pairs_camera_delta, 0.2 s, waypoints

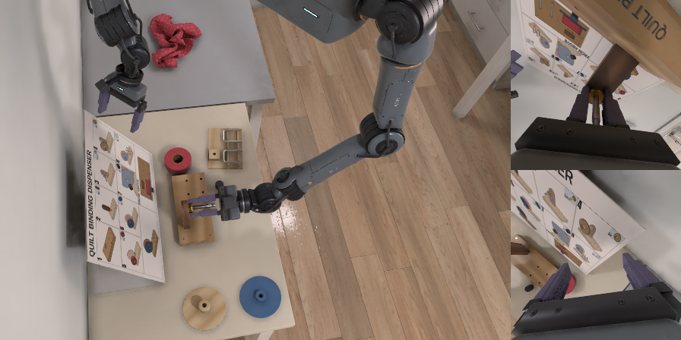R -371 -143 1275, -36 70 61, -86 -51 7, 94. L -170 104 1295, -98 12 -17, 13 99 -8, 27. Base. Camera 1299, 9 -49 -87

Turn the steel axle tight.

R: position x=+0 y=+0 z=+0 | L: position x=+0 y=+0 z=+0 rotation rx=-25.1 ry=+2.8 rz=-4.8 grip=-27 | base forward=+0 left=+0 turn_left=+0.0
